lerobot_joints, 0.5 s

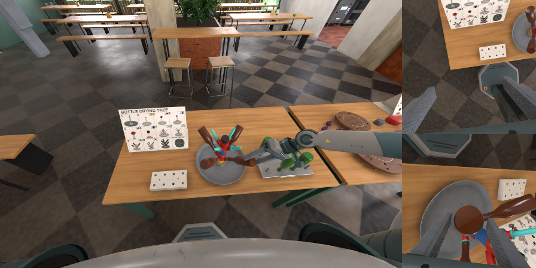R joints 85 74 -120 120 -76 32 -147, 447 -284 205, 11 60 -79, 9 79 61, 68. L joints -9 138 32 102 140 -94 32, 447 357 723, 0 0 -100, 0 -100 0, 128. Torso joints 878. Base. Camera 131 -6 818, 64 -5 -77, -7 -100 0
{"right_j1.pos": 84.6, "right_j2.pos": 74.4, "right_j3.pos": -119.6, "right_j4.pos": 119.6, "right_j5.pos": -75.8, "right_j6.pos": 31.6, "right_j7.pos": -146.9, "right_grip.pos": 53, "left_j1.pos": -8.7, "left_j2.pos": 137.7, "left_j3.pos": 32.2, "left_j4.pos": 101.6, "left_j5.pos": 139.8, "left_j6.pos": -94.1, "left_j7.pos": 31.6, "left_grip.pos": 100, "t1.pos": 877.9, "forward.pos": 0.0, "left.pos": 0.0, "turn_left.pos": 0.0}

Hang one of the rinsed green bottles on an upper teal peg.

{"right_j1.pos": 93.9, "right_j2.pos": 77.2, "right_j3.pos": -112.2, "right_j4.pos": 109.7, "right_j5.pos": -60.7, "right_j6.pos": 56.7, "right_j7.pos": -141.2, "right_grip.pos": 56, "left_j1.pos": -9.0, "left_j2.pos": 137.8, "left_j3.pos": 32.2, "left_j4.pos": 101.5, "left_j5.pos": 139.8, "left_j6.pos": -94.1, "left_j7.pos": 31.5, "left_grip.pos": 100, "t1.pos": 877.8, "forward.pos": 0.0, "left.pos": 0.0, "turn_left.pos": 0.0}
